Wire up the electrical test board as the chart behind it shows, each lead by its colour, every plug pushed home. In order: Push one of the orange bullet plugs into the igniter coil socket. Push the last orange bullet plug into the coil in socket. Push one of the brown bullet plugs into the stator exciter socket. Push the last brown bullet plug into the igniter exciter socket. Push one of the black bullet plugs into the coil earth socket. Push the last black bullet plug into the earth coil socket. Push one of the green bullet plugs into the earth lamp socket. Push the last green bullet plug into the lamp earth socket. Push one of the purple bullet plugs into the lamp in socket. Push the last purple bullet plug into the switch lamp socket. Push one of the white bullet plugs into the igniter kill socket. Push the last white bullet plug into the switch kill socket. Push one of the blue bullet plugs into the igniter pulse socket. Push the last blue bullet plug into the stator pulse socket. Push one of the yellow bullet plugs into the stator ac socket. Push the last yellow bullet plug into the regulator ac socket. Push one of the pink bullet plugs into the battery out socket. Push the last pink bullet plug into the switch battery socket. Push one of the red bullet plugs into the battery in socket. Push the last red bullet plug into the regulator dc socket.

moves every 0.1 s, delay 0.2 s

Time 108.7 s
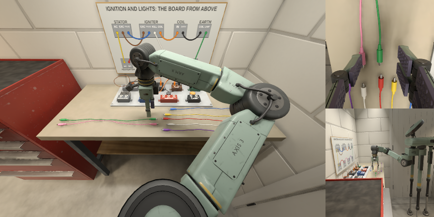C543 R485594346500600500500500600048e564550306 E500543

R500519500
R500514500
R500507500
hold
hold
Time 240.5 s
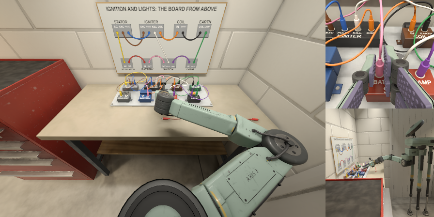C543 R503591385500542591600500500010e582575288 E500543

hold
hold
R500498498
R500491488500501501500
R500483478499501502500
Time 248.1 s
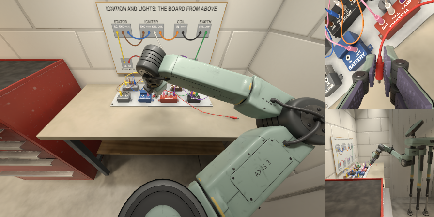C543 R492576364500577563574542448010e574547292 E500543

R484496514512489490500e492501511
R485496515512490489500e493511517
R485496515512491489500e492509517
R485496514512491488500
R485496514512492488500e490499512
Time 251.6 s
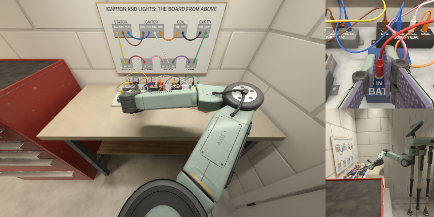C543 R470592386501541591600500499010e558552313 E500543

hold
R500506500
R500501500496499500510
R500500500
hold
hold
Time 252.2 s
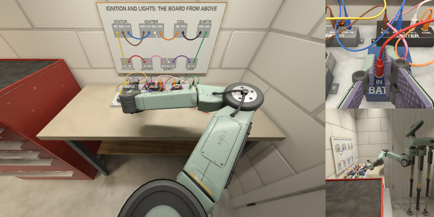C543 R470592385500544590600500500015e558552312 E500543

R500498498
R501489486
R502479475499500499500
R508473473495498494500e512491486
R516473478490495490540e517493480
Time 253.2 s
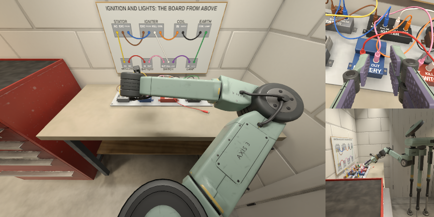C543 R482575372500561580597482513037e570548298 E500543

R539496494487490489500
R539500494487489490500
R538501494487489491500
R538501494487489491500
R539500494487488491500
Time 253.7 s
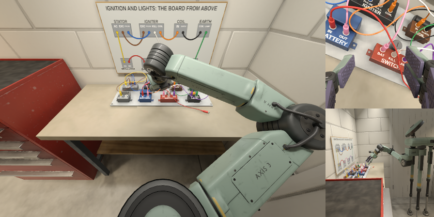C543 R502573369499578563588470538070e578552287 E500543

R538501495487487492500
R537501495487487493500e504495487
R539501494487487493500e503494488
R537500494487487493500e502499494
R537502494487486494500
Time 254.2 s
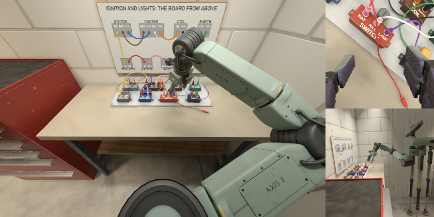C543 R525574366499592540569472566070e582552279 E500543

R538502494487486495500
R538504494487487496500e500494496
R537507494487486497500e498487494
R535510494488486497500e497487495
R534513494488486498500e498495501
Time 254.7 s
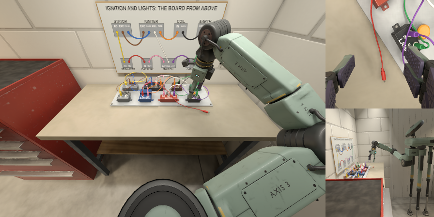C543 R546576362499599516547486587070e582550277 E500543

R530516496490488499500e500500501
R525517497493491499500e499495497
R516511497496496499500e499493496
R506504499499499499500
hold
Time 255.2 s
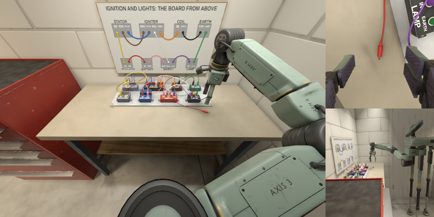C543 R560583360499600500530500595070e582547276 E500543

R499500500
hold
hold
R498513501500502500460
R497526502500505500460
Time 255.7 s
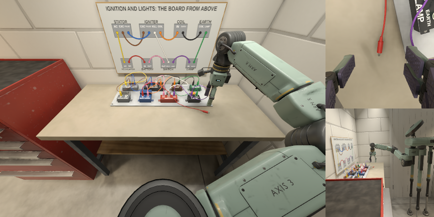C543 R560583360500600500529500596070e582547276 E500543

R497532503500506500460
R497532502500506500460
R497528502500505500500
R498523501500504500500
R499517501
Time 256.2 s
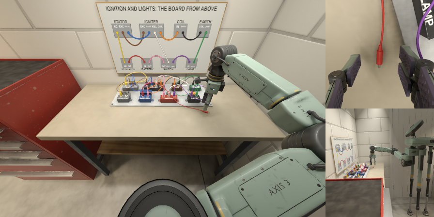C543 R559599361500600500539500592041e584554276 E500543

R500512500
R500506500
hold
hold
R500500500500500500474
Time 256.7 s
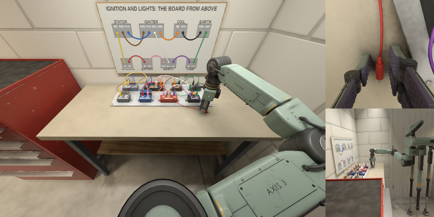C543 R558604361500600500540500592026e584556276 E500543

hold
hold
hold
hold
hold
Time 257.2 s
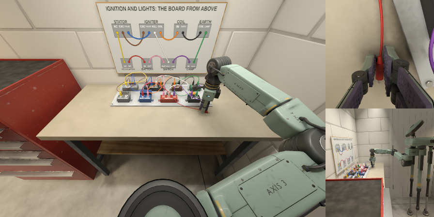C543 R558604361500600500540500592011e584556276 E500543

hold
hold
hold
hold
R499487500
R497473501501501500500
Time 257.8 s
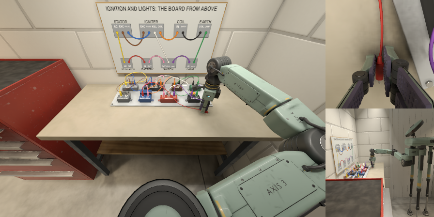C543 R558604361500600500540500592010e584556276 E500543

R492461503505504500500
R486456505508507500500
R477455508510510501500
R469459512512511502500
R462469515512511502500
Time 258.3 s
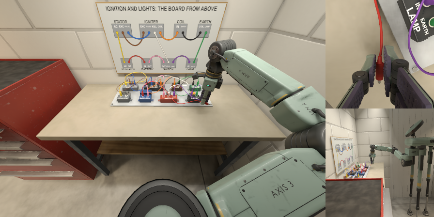C543 R550582364500599513551489585010e582547275 E500543

R456476516512511502500e492493511
R451480517513511503500e493501518
R453484517513510504500e493501518
R453484517513510504500e491504523
R452484518512510505500e488501524
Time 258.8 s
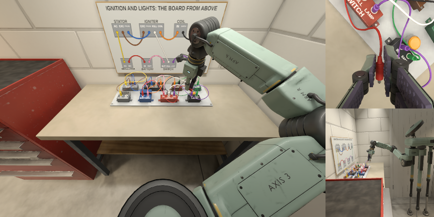C543 R528571372500594533566475571010e577543282 E500543

R451484518512510505500e486501527
R452483517513510505500e484501528
R452483517513510506500e481499527
R451483518513510507500e478503531
R451483518513509507500e476501530
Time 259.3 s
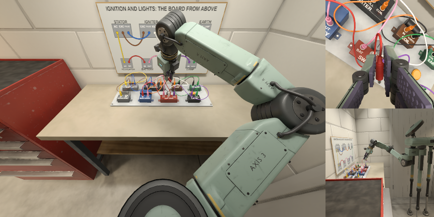C543 R502562382500584554581468550010e568543296 E500543

R451484517513508507500e473502530
R453483517513508507500e471503529
R452483517513508508500e469498526
R451483517513508508500e466500527
R451484517514507509500e463505528
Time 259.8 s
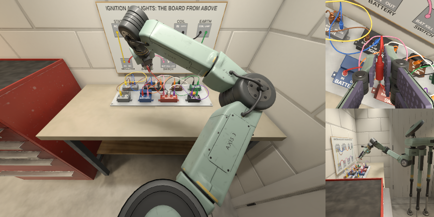C543 R473552392500568573592471526010e553543312 E500543

R451489516513507509500e464504523
R451495513513506509500e465500518
R454510507513506509500e471506516
R463527501513505510500
R479541493513505510500
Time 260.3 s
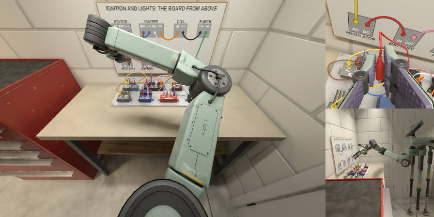C543 R448551398501549587598483509010e533544325 E500543

R493547487512504510500e507520505
R500547485511503509500e509520503
R501547485509503508506e506521504
R501541487505502505500
R501535488
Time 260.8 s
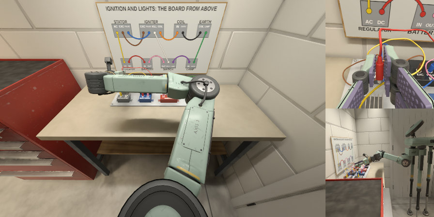C543 R444575391500530595600499500011e534556328 E500543

R500527490e498502501
R500520493e496491499
R499510496e497491499
R499504499e498497500
Re500499500
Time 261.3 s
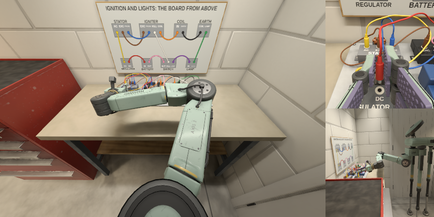C543 R444586387500529596600500500011e534557329 E500543

R500500500
R500500500
R500505499
R500510499
R500509500
R500507500
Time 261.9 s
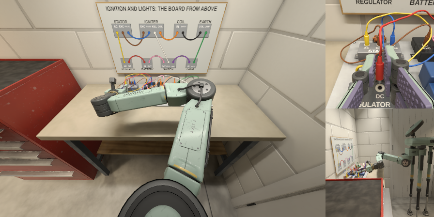C543 R444588387500530596600500500011e534558329 E500543

R500504498497500500500
R500501497493500500500
R500500495489500500500
R499500494488500501490
R499502495492500501500
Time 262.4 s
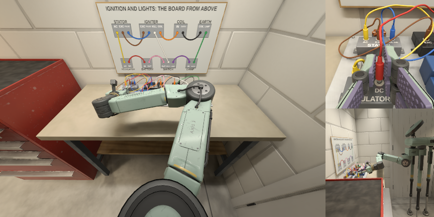C543 R445590387500535594600500500011e534558329 E500543

R499504497
R499507498
R499510499
R499513499
R499515499
